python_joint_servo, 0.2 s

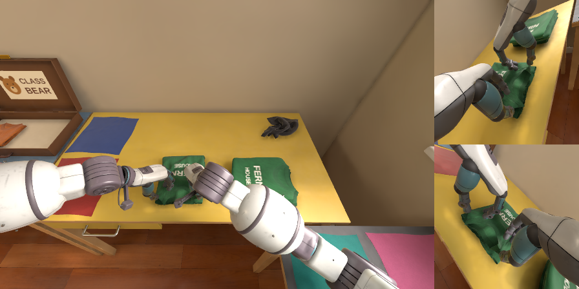R joints 46 21 -53 122 10 -85 36, 540 80 791, 1 1 -100, 91 42 1, 33, tips 21 31 153, 29 84 155, 6 85 155. L joints 79 70 -86 126 44 -39 28, 533 212 790, 0 0 -100, -75 66 0, 34, tips 21 -31 153, 30 -85 154, 6 -85 155. Torso joints 465. Base. Head 0 48. Camera 203 0 1422, 67 0 -74, 0 -100 0
right.servo_j([0.806, 0.366, -0.927, 2.137, 0.169, -1.492, 0.635])
right.gripper.move(0.033)
right.move_thumb(0.021, 0.031, 0.153)
right.move_index(0.029, 0.084, 0.155)
right.move_middle(0.006, 0.085, 0.155)
left.servo_j([1.375, 1.229, -1.509, 2.204, 0.773, -0.681, 0.497])
left.gripper.move(0.034)
left.move_thumb(0.021, -0.031, 0.153)
left.move_index(0.030, -0.085, 0.154)
left.move_middle(0.006, -0.085, 0.155)
torso.move(0.465)
base.move(0.000, 0.000, 0.000)
head.move(0.002, 0.837)

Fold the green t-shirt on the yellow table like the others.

right.servo_j([0.794, 0.367, -0.932, 2.116, 0.156, -1.463, 0.635])
right.move_middle(0.006, 0.085, 0.154)
left.servo_j([1.353, 1.217, -1.511, 2.187, 0.744, -0.667, 0.507])
left.gripper.move(0.033)
left.move_thumb(0.022, -0.031, 0.154)
left.move_index(0.030, -0.085, 0.155)
head.move(0.004, 0.837)
